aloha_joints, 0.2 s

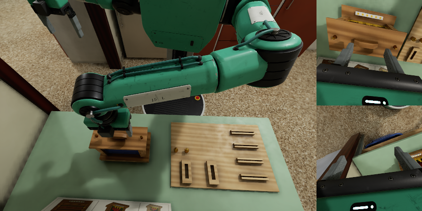R joints 143 83 -108 130 -62 111 -128, 345 -389 336, 0 0 -100, 0 100 0, 110. L joints 102 1 -100 70 105 -85 80, 622 -101 196, -1 1 -100, -22 98 1, 69. Torso joints 552. Base. Camera 768 82 656, -51 -15 -85, -25 97 -2
[1.786, 0.011, -1.751, 1.220, 1.840, -1.488, 1.395, 0.63, 2.489, 1.442, -1.885, 2.278, -1.078, 1.940, -2.232, 1.00, 0.552, 0.000, 0.000, 0.000]

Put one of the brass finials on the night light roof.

[1.810, 0.117, -1.751, 1.344, 1.844, -1.489, 1.411, 0.56, 2.489, 1.440, -1.885, 2.276, -1.077, 1.940, -2.230, 1.00, 0.551, 0.000, 0.000, 0.000]
